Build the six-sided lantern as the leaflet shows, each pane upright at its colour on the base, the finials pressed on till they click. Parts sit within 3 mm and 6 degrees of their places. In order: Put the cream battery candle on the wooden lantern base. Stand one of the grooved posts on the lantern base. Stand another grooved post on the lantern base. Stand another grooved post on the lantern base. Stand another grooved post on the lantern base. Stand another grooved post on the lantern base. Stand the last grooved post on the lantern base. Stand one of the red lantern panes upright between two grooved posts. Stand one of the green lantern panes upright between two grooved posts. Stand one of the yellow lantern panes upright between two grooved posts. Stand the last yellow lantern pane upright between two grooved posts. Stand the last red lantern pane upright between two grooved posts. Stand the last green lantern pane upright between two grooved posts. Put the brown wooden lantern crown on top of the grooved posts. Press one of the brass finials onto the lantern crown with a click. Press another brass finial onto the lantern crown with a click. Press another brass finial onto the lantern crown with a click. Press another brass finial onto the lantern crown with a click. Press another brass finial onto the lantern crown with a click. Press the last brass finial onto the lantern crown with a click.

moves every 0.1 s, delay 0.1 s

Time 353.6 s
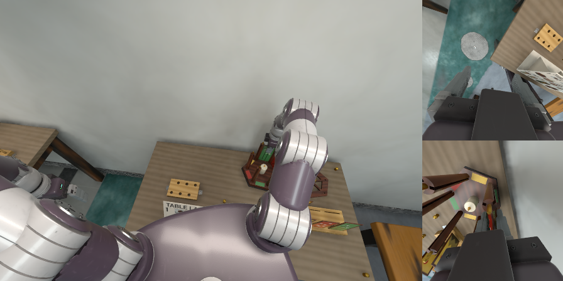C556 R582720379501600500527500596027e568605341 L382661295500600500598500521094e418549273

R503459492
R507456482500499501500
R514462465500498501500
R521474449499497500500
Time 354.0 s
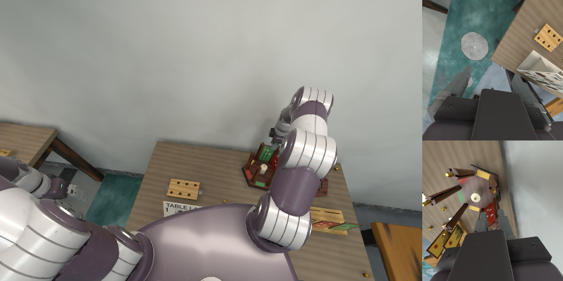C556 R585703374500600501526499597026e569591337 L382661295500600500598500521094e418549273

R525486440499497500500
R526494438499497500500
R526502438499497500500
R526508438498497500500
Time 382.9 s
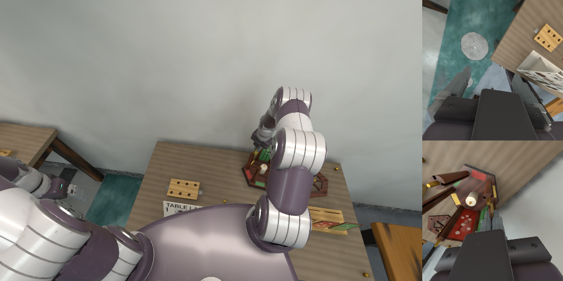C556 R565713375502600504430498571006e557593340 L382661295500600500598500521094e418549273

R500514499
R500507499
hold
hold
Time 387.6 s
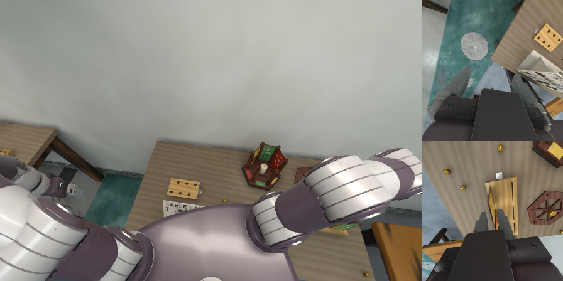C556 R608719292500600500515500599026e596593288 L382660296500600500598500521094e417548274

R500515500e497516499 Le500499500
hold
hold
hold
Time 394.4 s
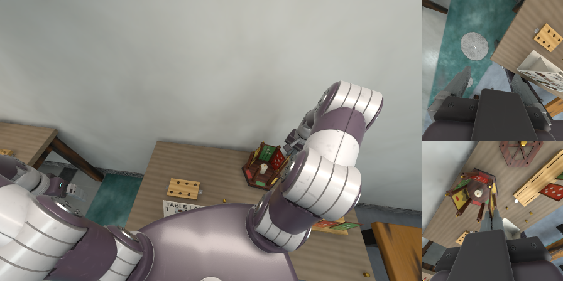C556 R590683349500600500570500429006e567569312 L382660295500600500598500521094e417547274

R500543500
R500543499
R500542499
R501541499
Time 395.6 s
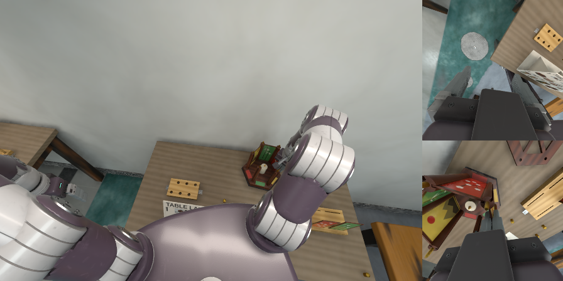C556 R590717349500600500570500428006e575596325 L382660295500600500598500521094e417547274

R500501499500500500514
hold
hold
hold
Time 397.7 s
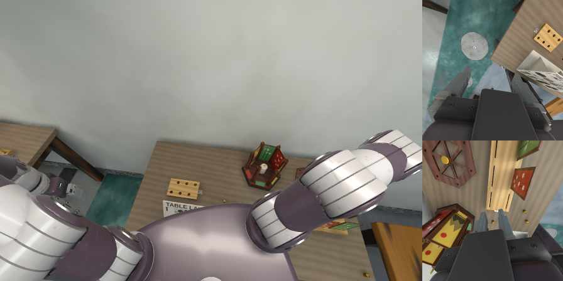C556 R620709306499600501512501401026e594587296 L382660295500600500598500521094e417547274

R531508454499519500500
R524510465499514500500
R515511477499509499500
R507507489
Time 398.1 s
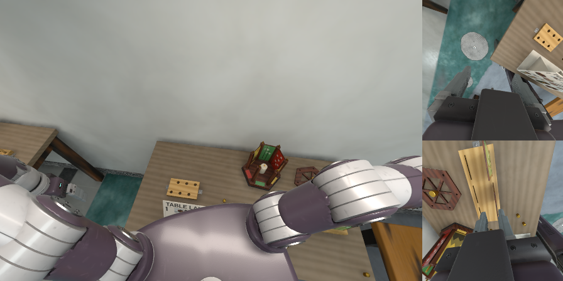C556 R630713290499600501488501401026e601591284 L382660296500600500598500521094e417547274

R502502497499502499500
hold
hold
hold
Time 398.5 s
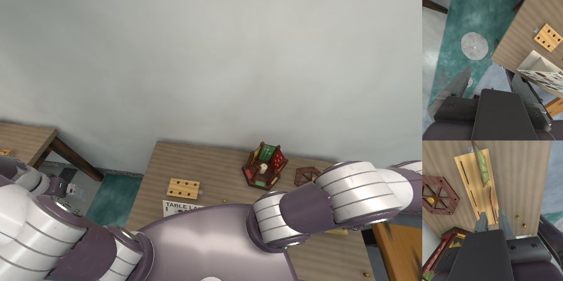C556 R632714288500600500485500401026e603593282 L382660295500600500598500521094e417547274

hold
hold
hold
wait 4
R499511501500499500500
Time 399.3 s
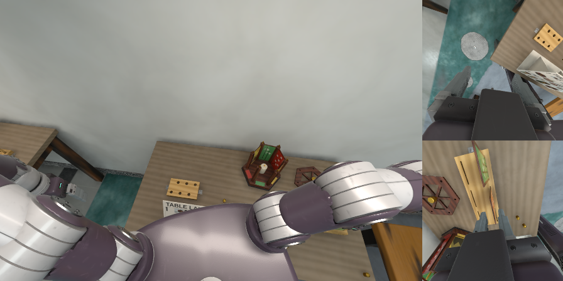C556 R632714288500600500485500401026e603593283 L382660295500600500598500521094e417547274

R499523502
R500528501
R500525500
R500515499
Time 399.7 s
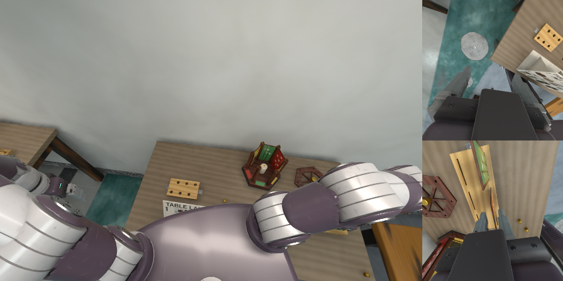C556 R632723288499600500486500401026e605600283 L382660295500600500598500521094e417547274

hold
R499499500
hold
hold
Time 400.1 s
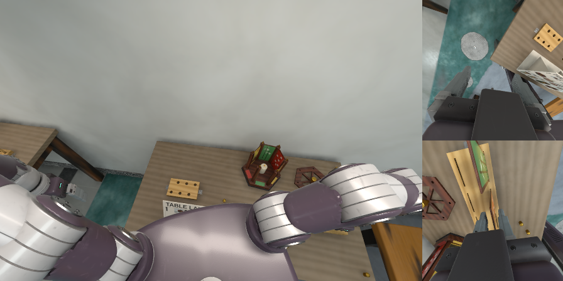C556 R632726288500600500486500401026e606604283 L382660296500600500598500521094e417547274

hold
R500499500500500500474
hold
hold
hold
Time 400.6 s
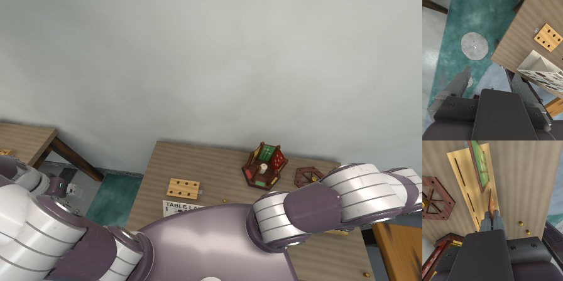C556 R631726288500600500486500401007e606603284 L382660295500600500598500521094e417547274

hold
hold
R499490499
R499480500
R497477502500498500500
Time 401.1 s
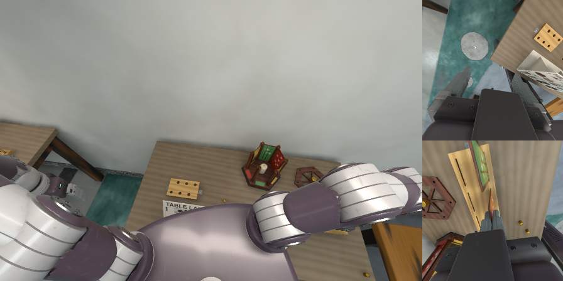C556 R631723288500600500486500401006e605602283 L382660295500600500598500521094e417547274

R493477505499495500500
R486471513500489500500
R478463521500483500500
R471458526500479501500e469462514
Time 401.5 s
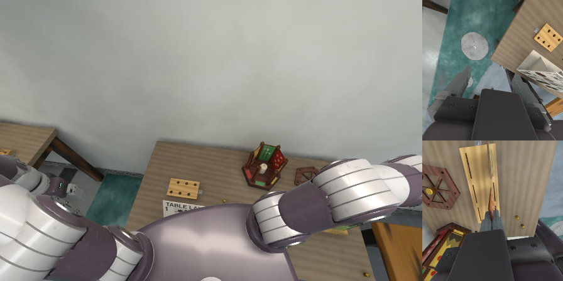C556 R628712292501600500497500400006e601592285 L382660296500600500598500521094e417547274

R468456529500477501500
R467455530500476501500
R466456530500475502500
R466457531500474502500
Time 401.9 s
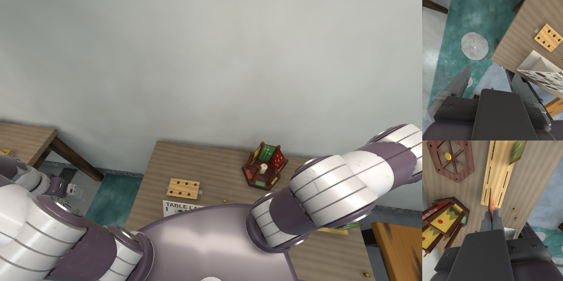C556 R615693304501600500530499405006e587575291 L382660295500600500598500521094e417547274

R466459532500474501500
R464462534500473501500
R462465535500471502500
R460469537501469502500e473478507 Le500501500
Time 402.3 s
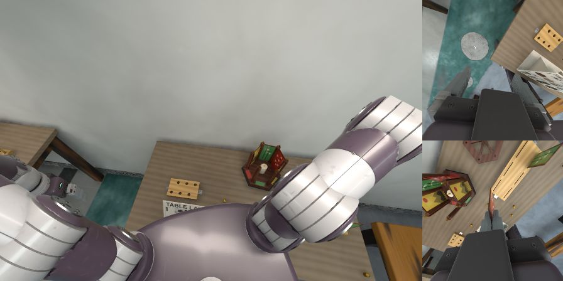C556 R601676318502600499564498423006e571562294 L382660295500600500598500521094e417547274

R458474539501468502500e478480511 Le500502500
R457481540500467502500e480487513
R456487542500466502500e481495515
R455493543501465501500e482500518
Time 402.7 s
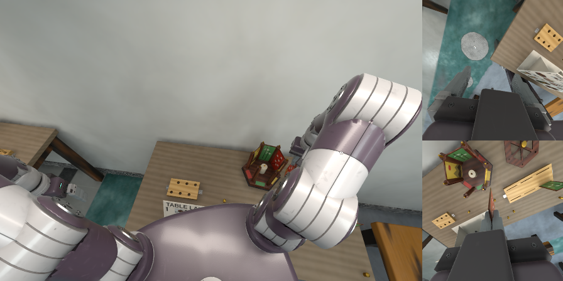C556 R584667334501600499592499461006e561555298 L382661296500600500598500521094e417548274

R454497543501465501500e484504521
R456501541501466502500e485507523
R460505537501469502500e486510523
R472509526501479501500e490510520
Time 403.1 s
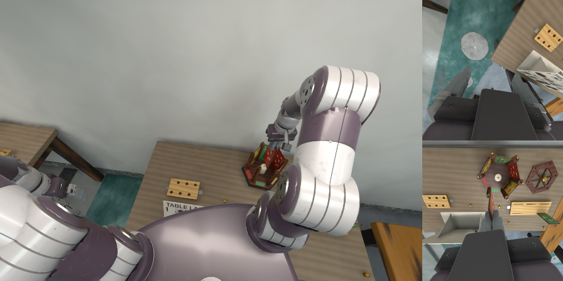C556 R565667352501600499600499510006e553556306 L382661295500600500598500521094e417548274

R485511514501488501500e495509514
R494507505e499505507
Re500502502
hold
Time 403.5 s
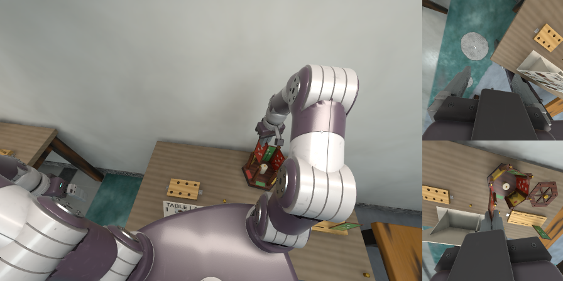C556 R559670357500600500597500525006e551559312 L382661295500600500598500520094e418548273

R501500499
hold
hold
hold
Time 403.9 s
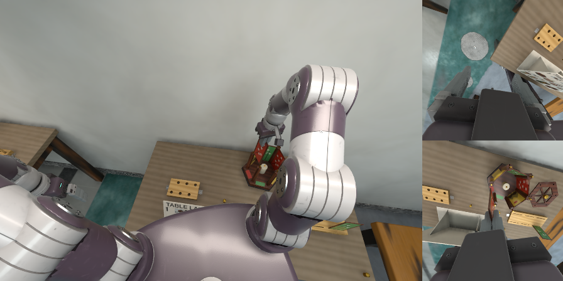C556 R559670357500600500597500525006e551559313 L382661295500600500598500521094e417548273

hold
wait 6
R501499498
hold
hold
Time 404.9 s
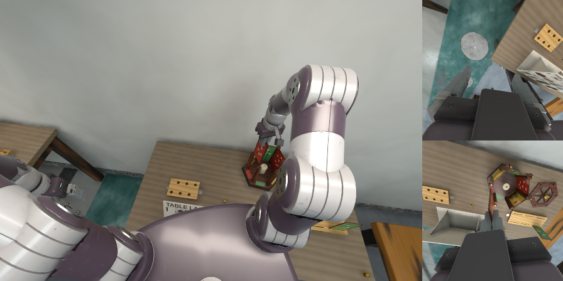C556 R559670357500600500597500525006e551559312 L382661295500600500598500521094e417548273

hold
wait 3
R502504500
R503509501
R503512501
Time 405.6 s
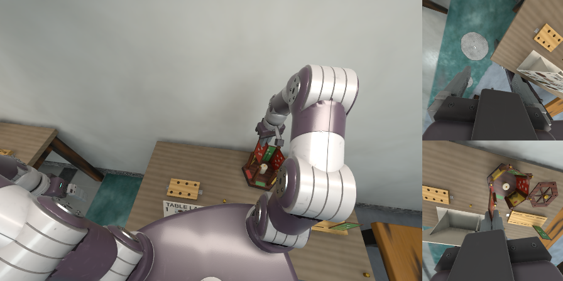C556 R560671357500600500597500525006e551560313 L382661295500600500598500521094e418548273

R502512501
R501510500
R500506499
R500504498
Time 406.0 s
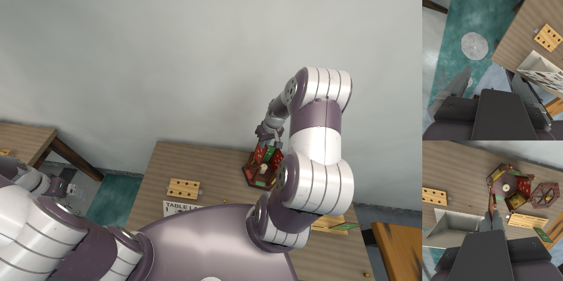C556 R560676358500600500597500525006e552563316 L382661295500600500598500521094e417548273

R500503498
hold
R501500499
hold
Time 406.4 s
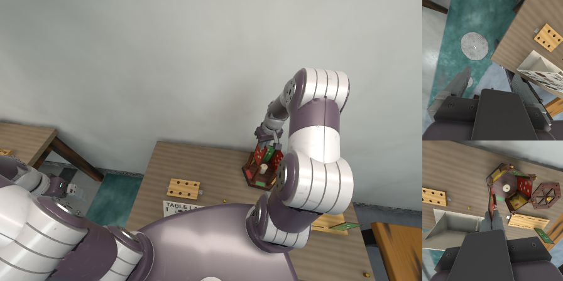C556 R560678358500600500597500525006e552564317 L382661295500600500598500521094e417548273

hold
R500511499
R500524499
R501534500
R501539500
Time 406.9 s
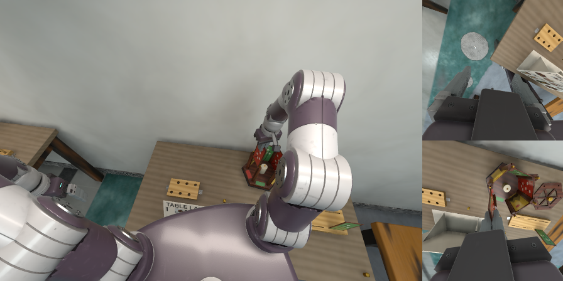C556 R560683358500600500597500525006e553567320 L382661295500600500598500521094e418548274

R501542499
R501543499
R501543499
R500542498
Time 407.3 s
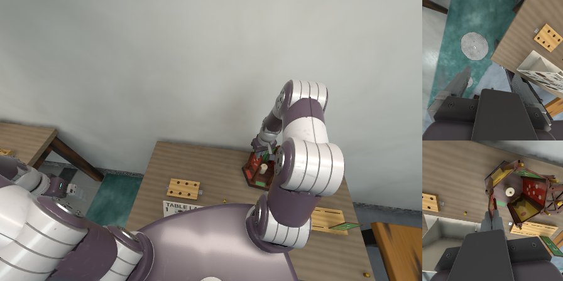C556 R560700358499600499597501525006e554580328 L382661295500600500598500521094e417548273

R500534499
R500526499
R501519499
R500513499
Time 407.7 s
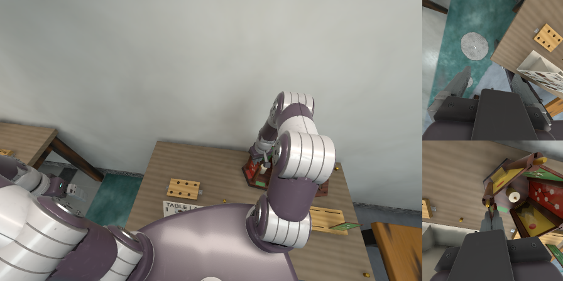C556 R560715357500600500597501525006e555592333 L382661295500600500598500521094e417548273

R500506499
hold
hold
R501504499
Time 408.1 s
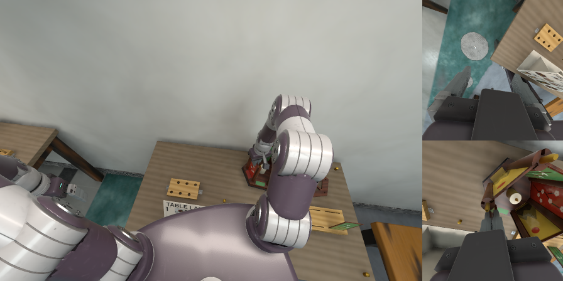C556 R560718358500600500597500525006e556595335 L382661296500600500598500521094e418548274

R501504499500500500514
hold
hold
hold
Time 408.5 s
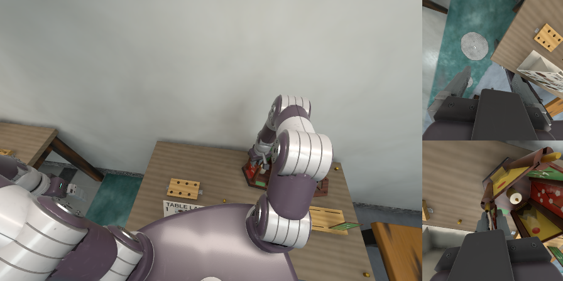C556 R560719357500600500597500525020e556595335 L382661295500600500598500521094e418548274

hold
hold
hold
hold
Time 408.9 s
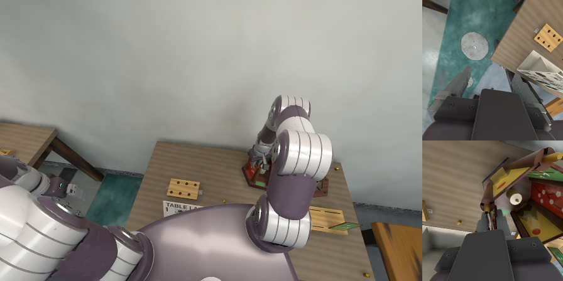C556 R560719357500600500597500525020e556596334 L382660295500600500598500521094e418548273

hold
R500487499500500500506
R501474498
R504465496500502500500
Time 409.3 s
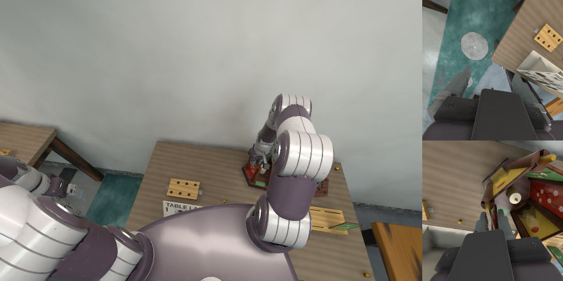C556 R560716357500600500597500525026e555594333 L382661295500600500598500521094e417548273

R510463491500506500500
R524467481500514500500
R538474471499522500500
R547482464499526501500
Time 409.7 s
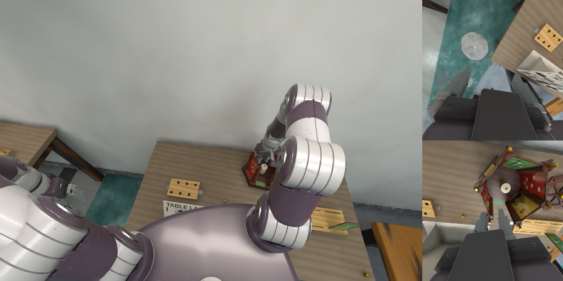C556 R567702352500600501599500511026e558581327 L382661295500600500598500521094e418548273

R551488462499528500500
R551493461499529500500
R551495461499530499500
R551497461499530499500
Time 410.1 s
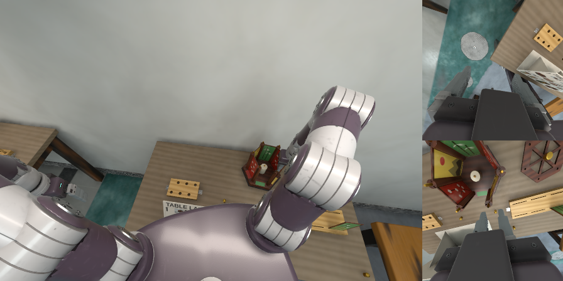C556 R587697337499600500596501471026e571575316 L382660295500600500598500521094e417548273

R551499461499529499500
R551502461499529499500
R551505460499529499500
R551507461500529499500
